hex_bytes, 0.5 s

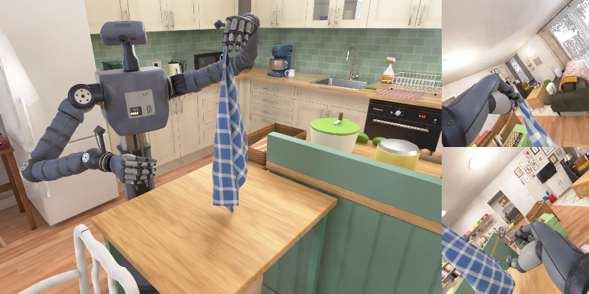R -220 404 816, 99 8 15, 16 -15 -98, 36, tips 15 22 124, 21 72 126, 4 72 125, -12 73 122, -28 74 109. L 19 73 887, -24 69 -68, 15 72 68, 0, tips 10 -48 123, 23 -47 124, 4 -53 127, -13 -47 121, -28 -49 109. Base. Camera 679, -1 40 92, 100 2 0

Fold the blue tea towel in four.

91372671797C9D095CA1480080080080080080080080080080080080080080080092E7A18BC92270690DFFF7F180980A800800800800800800800800800800800800800800800
